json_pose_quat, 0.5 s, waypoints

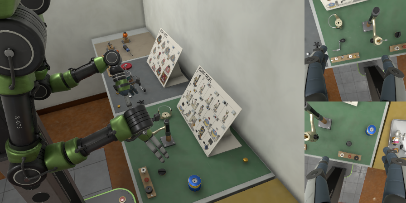R 357 -150 1022, 29 0 -96, 30 -95 9, 126, tips 0 -75 146, 12 74 147, -12 74 147. L 359 150 1021, 29 0 -96, -29 -95 -9, 126, tips 0 75 145, 12 -74 147, -12 -74 147. Base. Camera 241 -740 1725, 18 76 -62, 95 -31 -10
{"right": {"position": [0.357, -0.150, 1.022], "rotation": [0.024, 0.977, 0.155, 0.145], "gripper": 0.126, "thumb": [0.000, -0.075, 0.146], "index": [0.012, 0.074, 0.147], "middle": [-0.012, 0.074, 0.147]}, "left": {"position": [0.359, 0.150, 1.021], "rotation": [0.022, -0.977, 0.154, -0.146], "gripper": 0.126, "thumb": [0.000, 0.075, 0.145], "index": [0.012, -0.074, 0.147], "middle": [-0.012, -0.074, 0.147]}, "base": [0.000, 0.000, 0.000]}

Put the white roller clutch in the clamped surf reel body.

{"right": {"position": [0.355, -0.155, 1.023], "rotation": [0.022, 0.977, 0.155, 0.146]}, "left": {"position": [0.356, 0.146, 1.023], "rotation": [0.024, -0.977, 0.154, -0.146]}, "base": [0.012, 0.031, 0.020]}
